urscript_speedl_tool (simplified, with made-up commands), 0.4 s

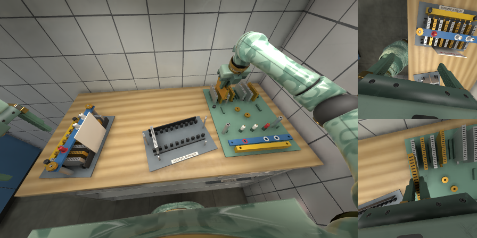R 216 358 473, -4 95 31, 99 -1 15, 11. L -363 267 115, 0 100 1, 8 -1 100, 110. Base. Camera 515, 0 79 61, 100 0 0

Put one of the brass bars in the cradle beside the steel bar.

right: speedl(in_tool([-0.112, -0.245, -0.073, 0.04, 0.00, -0.13]), a=5)
right: rq_move(255)
left: speedl(in_tool([0.000, 0.000, 0.000, 0.00, 0.00, 0.00]), a=5)
left: rq_move(0)
set_base([0.000, 0.000, 0.000])
